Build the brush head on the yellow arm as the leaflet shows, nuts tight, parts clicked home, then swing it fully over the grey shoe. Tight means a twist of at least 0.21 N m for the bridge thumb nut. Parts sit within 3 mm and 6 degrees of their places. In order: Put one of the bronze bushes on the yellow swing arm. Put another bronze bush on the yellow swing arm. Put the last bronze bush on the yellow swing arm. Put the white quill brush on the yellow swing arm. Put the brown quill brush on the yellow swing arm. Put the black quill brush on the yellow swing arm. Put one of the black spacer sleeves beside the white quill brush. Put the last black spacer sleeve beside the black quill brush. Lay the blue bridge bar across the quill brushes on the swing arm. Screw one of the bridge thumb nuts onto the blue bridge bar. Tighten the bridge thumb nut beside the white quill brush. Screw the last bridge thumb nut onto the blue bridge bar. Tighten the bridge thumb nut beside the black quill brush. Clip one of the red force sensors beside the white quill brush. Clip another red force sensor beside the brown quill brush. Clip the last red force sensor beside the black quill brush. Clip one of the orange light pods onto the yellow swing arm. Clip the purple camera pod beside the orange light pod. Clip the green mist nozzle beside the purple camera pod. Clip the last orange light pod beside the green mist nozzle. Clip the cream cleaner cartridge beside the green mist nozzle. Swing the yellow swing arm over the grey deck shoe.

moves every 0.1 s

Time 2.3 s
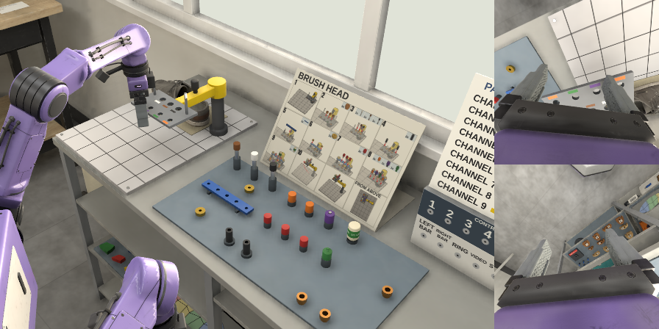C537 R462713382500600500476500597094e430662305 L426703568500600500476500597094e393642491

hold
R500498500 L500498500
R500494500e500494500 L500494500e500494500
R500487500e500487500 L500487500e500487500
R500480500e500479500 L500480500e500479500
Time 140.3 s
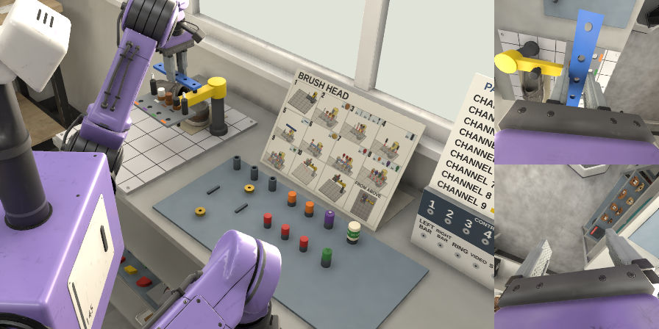C537 R496672353500600500503500600094e444621287 L449678578500600499428499431028e452603497

L475520532
L485522519
L493518509
L499511503
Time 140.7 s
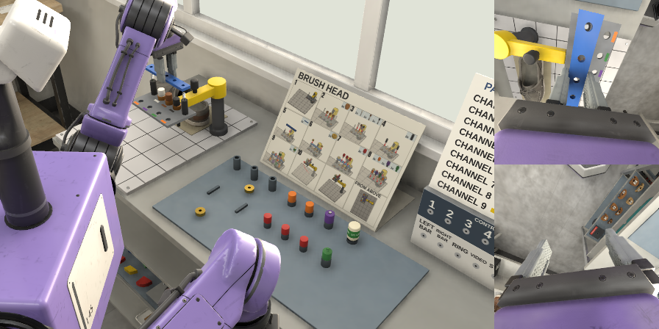C537 R496672353500600500503500600094e444621287 L442686587500600499427500432028e449608506

L500505500
hold
hold
hold
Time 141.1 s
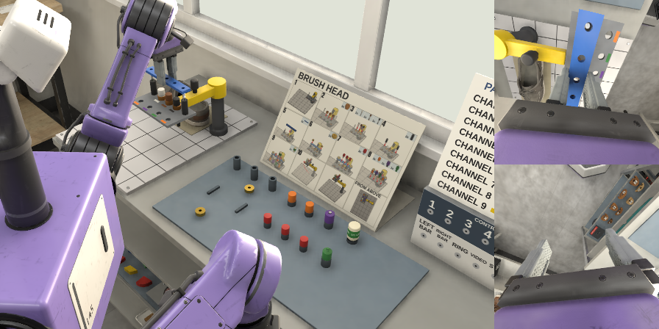C537 R496672353500600500503500600094e444621287 L442687587500600500427500432028e449609507

hold
L501501499
L501502499
L500504500
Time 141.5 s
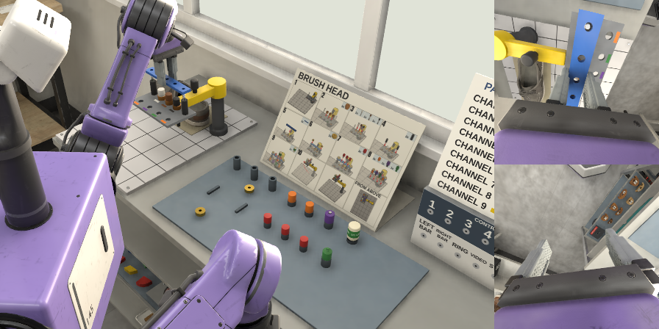C537 R496672353500600500503500600094e444621287 L442687587500600500427500432028e449609507

L500506500
L500507500
L500507500
L500506500
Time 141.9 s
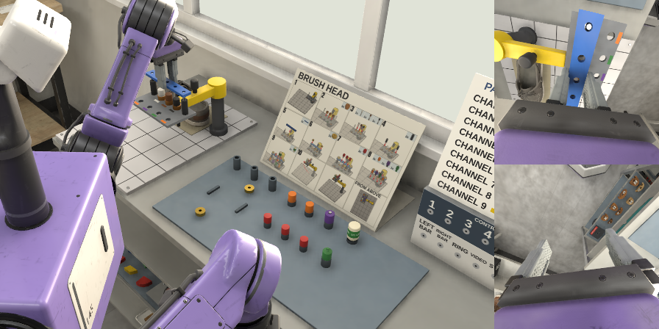C537 R496672353500600500503500600094e444621287 L442690587500600500427500432028e449609507

L500506500
L499506499
L499507499
L500507500
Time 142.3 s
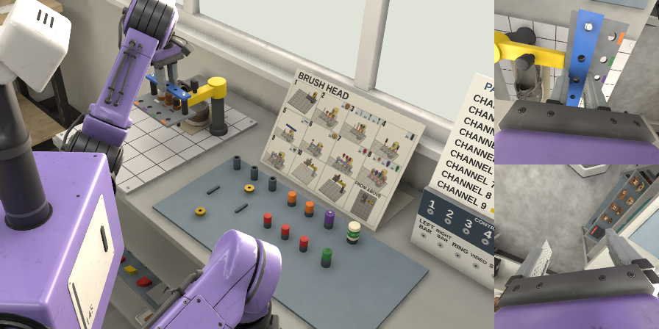C537 R496672353500600500503500600094e444621287 L442692587500600500427500432028e450610508

L500507500
L500506500
hold
hold
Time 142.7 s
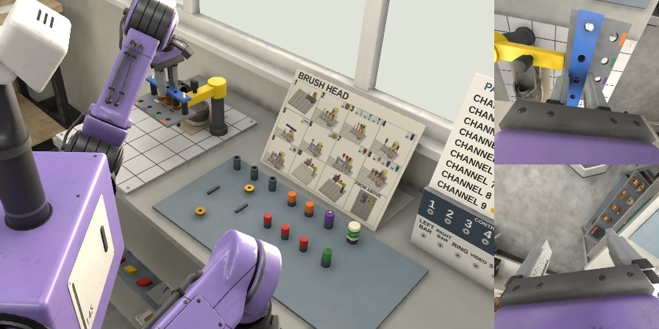C537 R496672353500600500503500600094e444621287 L442694587500600500427500432028e450611509

L500501500500501500500
hold
hold
L500502500500500500511
hold
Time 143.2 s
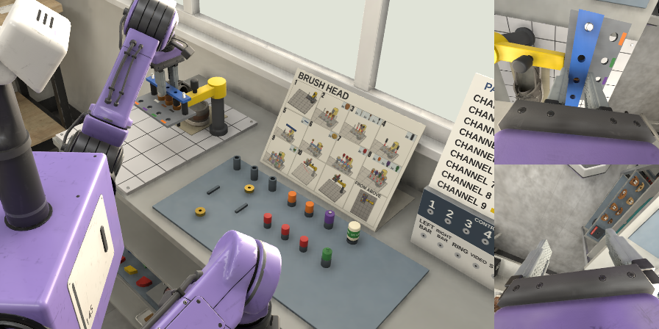C537 R496672353500600500503500600094e444621287 L442694587500600500427500432039e450611509

L500501500
hold
L500497499
L500489499
